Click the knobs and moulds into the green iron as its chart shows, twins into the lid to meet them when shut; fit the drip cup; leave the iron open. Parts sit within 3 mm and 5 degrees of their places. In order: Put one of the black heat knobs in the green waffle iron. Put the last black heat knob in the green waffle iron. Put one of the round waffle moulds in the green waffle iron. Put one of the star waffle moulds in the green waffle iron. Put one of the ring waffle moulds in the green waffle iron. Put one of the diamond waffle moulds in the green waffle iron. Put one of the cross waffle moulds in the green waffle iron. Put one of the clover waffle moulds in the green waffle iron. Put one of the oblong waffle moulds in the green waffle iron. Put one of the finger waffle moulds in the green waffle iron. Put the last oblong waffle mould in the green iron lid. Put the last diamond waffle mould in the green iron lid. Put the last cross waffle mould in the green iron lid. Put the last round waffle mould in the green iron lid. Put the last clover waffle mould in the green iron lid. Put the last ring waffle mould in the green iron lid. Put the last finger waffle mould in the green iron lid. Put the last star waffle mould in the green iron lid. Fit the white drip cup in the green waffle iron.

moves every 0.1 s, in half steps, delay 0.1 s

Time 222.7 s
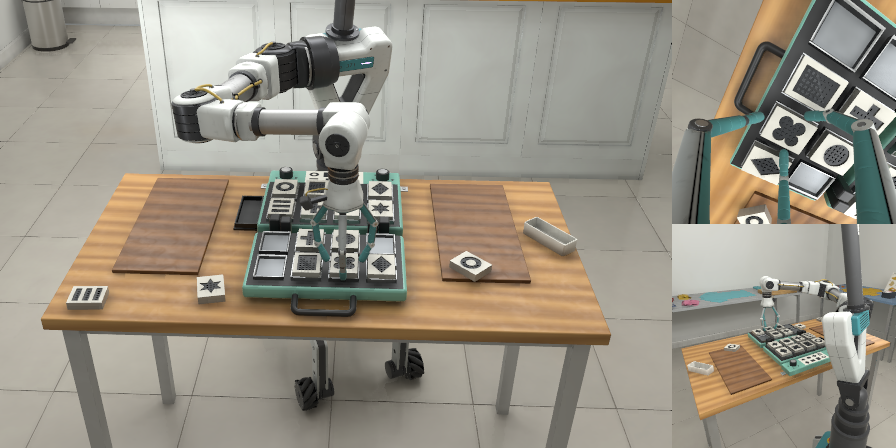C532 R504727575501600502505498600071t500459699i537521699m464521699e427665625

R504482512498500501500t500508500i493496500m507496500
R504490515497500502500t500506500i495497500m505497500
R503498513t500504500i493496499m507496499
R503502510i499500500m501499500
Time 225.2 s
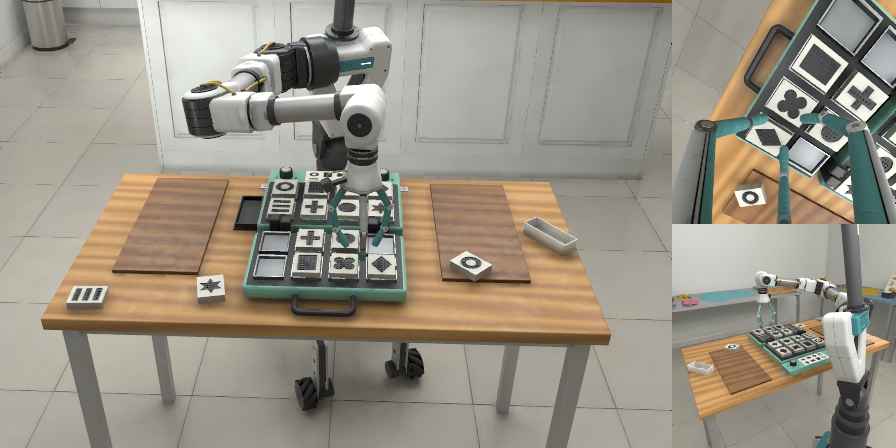C532 R516719579500600500494500600057t500465699i530518699m470518699e436661623

R624492521500462500500t500499500i502501500m498501500e606492484
R626498520500462500500t500494500i506503500m494503500e610498489
R626498520500462500500t500494500i505503500m495503500e610502496
R625500522499462498500e614500501
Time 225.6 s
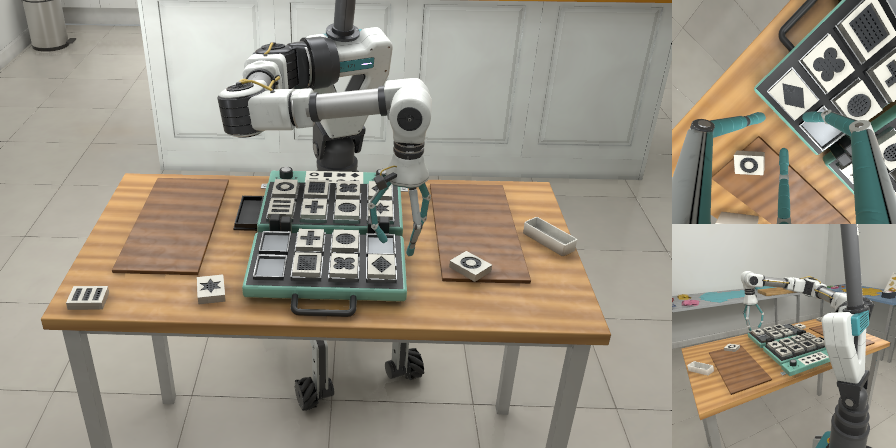C532 R538718582500600500471500596067t500460699i535520699m465520699e456659620

R624502521499462498500e616502507
R623510519499462498500e617506514
R620520519497464500500e617512518
R599530517497468500500e597518519
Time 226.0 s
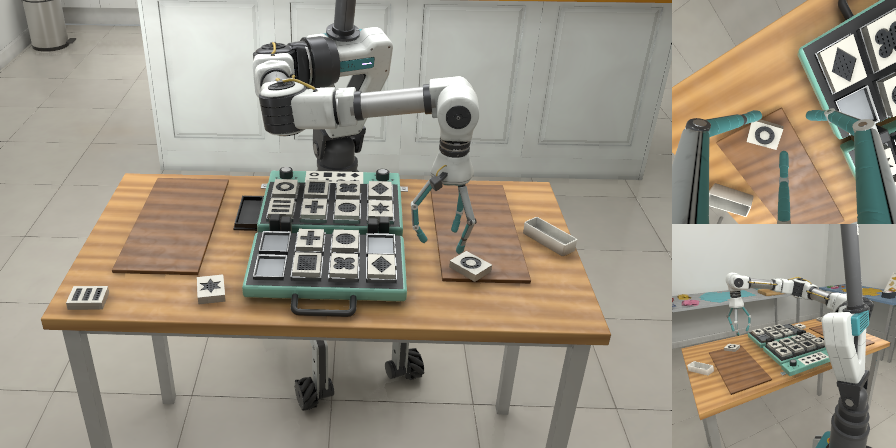C532 R561719585500600501449499586077t500455699i539522699m461522699e477659621

R571540514497472500500e569524515
R539538505499482498500
R516530505
R504518505
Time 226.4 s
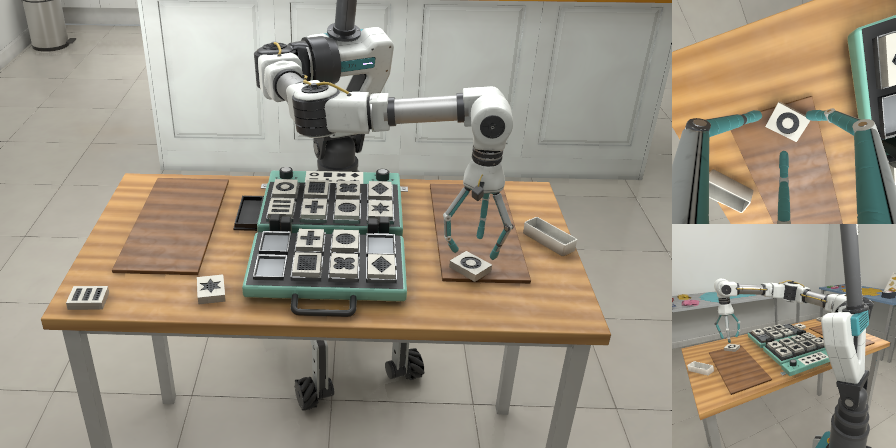C532 R575725587500600500434500575077t500455699i539522699m461522699e491662624

R500508503
hold
hold
hold
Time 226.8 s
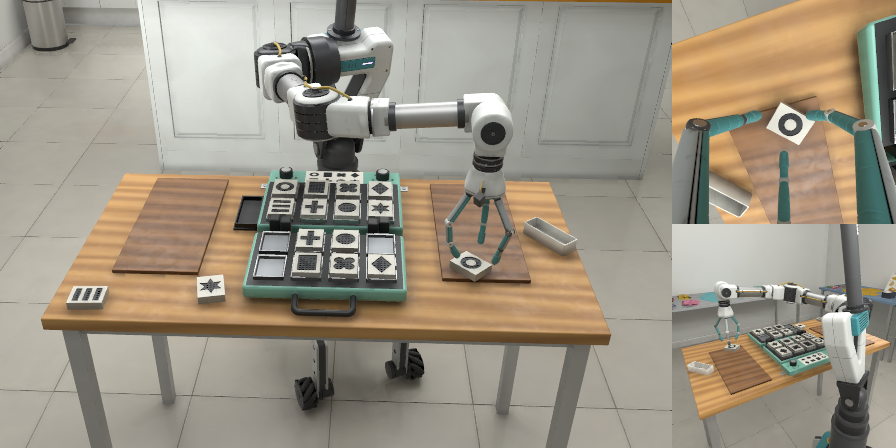C532 R576728587500600500433500575077t500455699i539522699m461522699e491664624

R500520503
R497540502t500502500i498499500m502499500
R497554502501500502500t500505500i494496500m506497500
R500548503t500502500i499499500m501499500
R501530504
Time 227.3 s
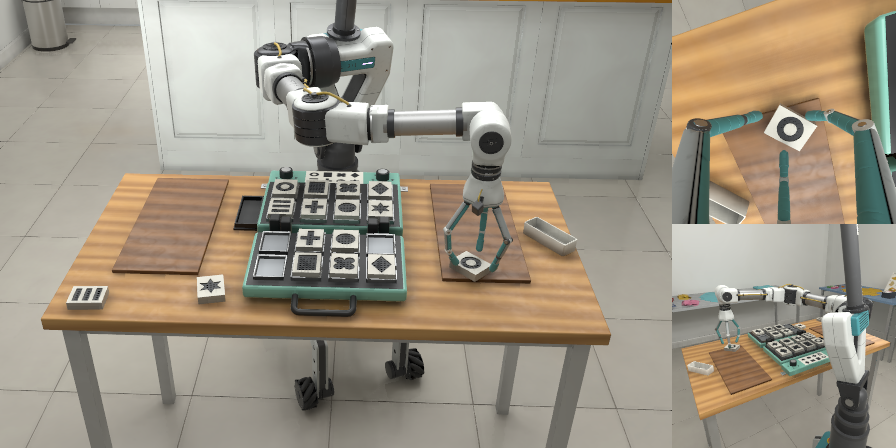C532 R575734587500600500434500575072t500457699i537521699m463521699e490667623

Rm498501500
hold
Rt500503500i497499500m502499500
R501498502t500508500i492496500m507496500
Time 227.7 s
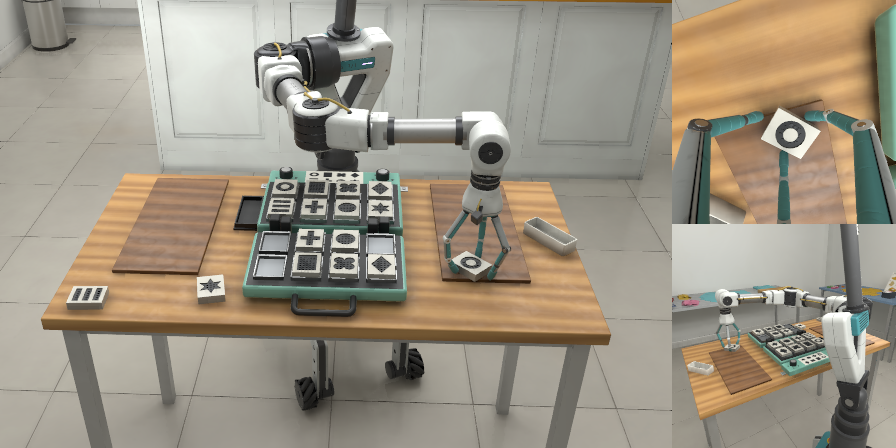C532 R575738587500600500433500575073t500457699i537521699m463521699e490669623

Rt500502500i498499500m502499500
Rt500507499i491495499m510495499
Rt500511497i484491496m517491496
Rt500516497i479488495m522488495
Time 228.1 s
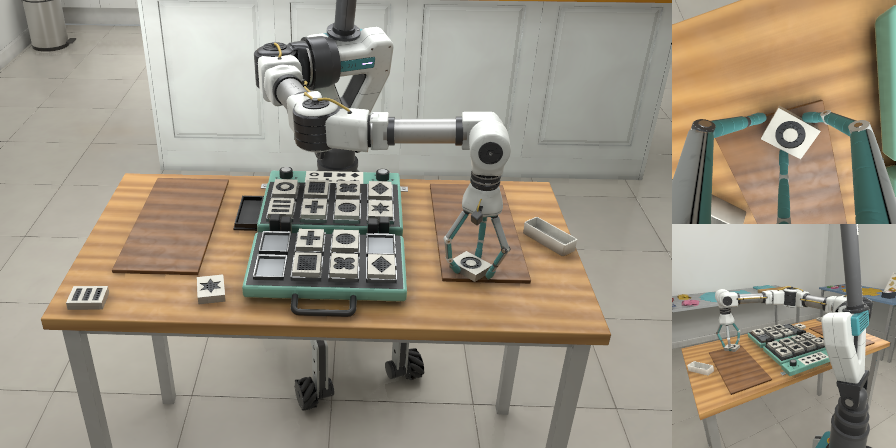C532 R575738587500600500434500575063t500463699i533519699m467519699e490669623

Ri479490495
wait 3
R500498503i479492495m521491495
hold
hold
R500482503
R497462502500502500500
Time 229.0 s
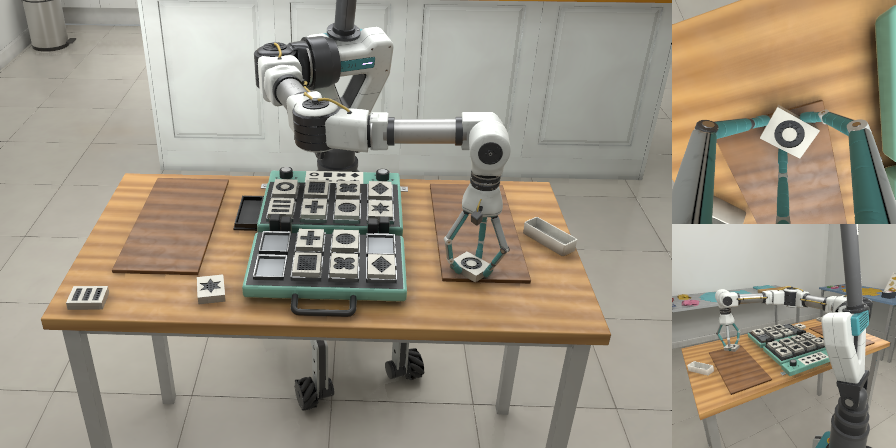C532 R575738587500600500433500575055t500470698i532516699m468516699e490670623

R484432502500508500500e489464499
R464414500500514500500e469454496
R434414495500520500500
R408428492500522500500
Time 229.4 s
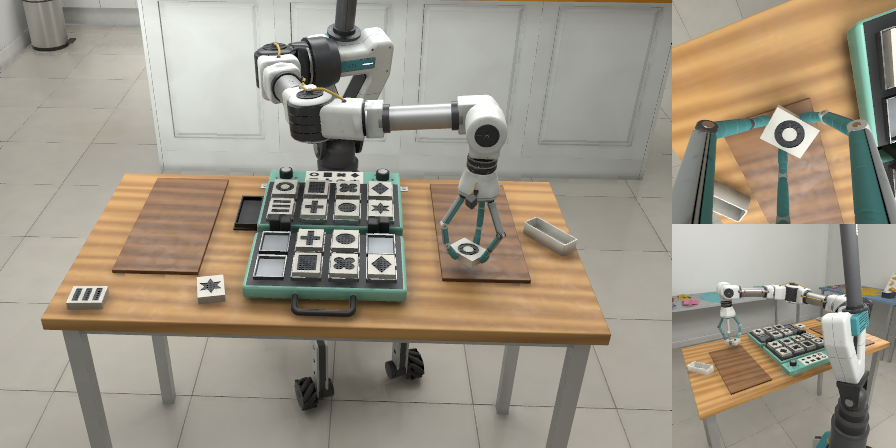C532 R571727587500600500438500578055t500470698i532516699m468516699e487664623

R390450491500524500500
R381468490500524500500t500509498i478492495m522492495e390490488
R377482491501524502500e390496494
R377488491501524502500e389500499
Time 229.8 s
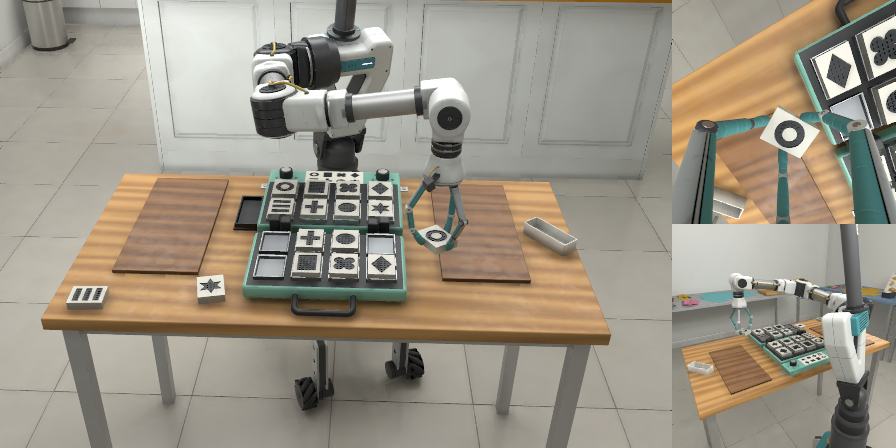C532 R551719584500600500450501587055t500470698i532516699m468516699e469660620

R377494491501524502500e392506504
R379496490501522502500e394506510
R377496491501522502500
R377496491500522500500
